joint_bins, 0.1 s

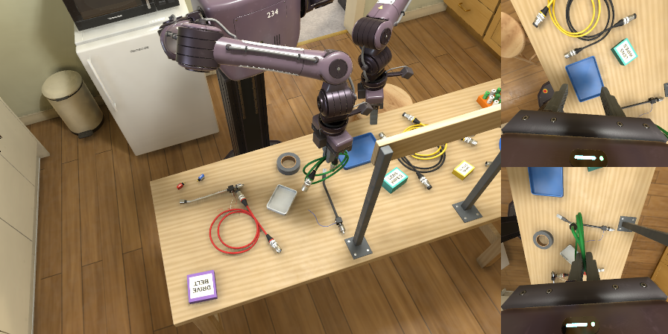R joints 122 5 -117 82 -71 34 -106, 511 -1 253, 0 0 -100, 100 1 0, 6. L joints 128 48 -126 127 -75 9 -141, 403 232 193, 8 12 -99, 83 -56 0, 58. Torso joints 741. Base. Camera 1001 -381 1091, -55 18 -82, 43 90 -10

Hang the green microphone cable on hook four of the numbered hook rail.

128 128 128 128 128 128 128 2 128 128 128 128 128 128 128 136 128 123 145 130
